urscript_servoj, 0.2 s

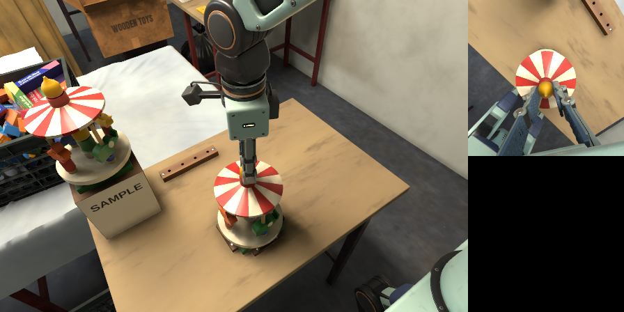R joints -40 13 -21 116 6 51 132, 408 146 223, 0 0 -100, 90 -44 0, 28. Torso joints 356. Base. Camera 105 330 656, 59 -31 -75, -53 -85 -7
servoj([-0.7030, 0.2262, -0.3737, 2.0333, 0.1060, 0.8962, 2.3024])
rq_move(203)
set_torso([0.356])
set_base([0.000, 0.000, 0.0000])

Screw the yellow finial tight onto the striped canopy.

servoj([-0.7128, 0.2279, -0.3850, 2.0322, 0.1089, 0.8977, 2.3862])
rq_move(218)
set_base([0.000, 0.000, 0.0001])
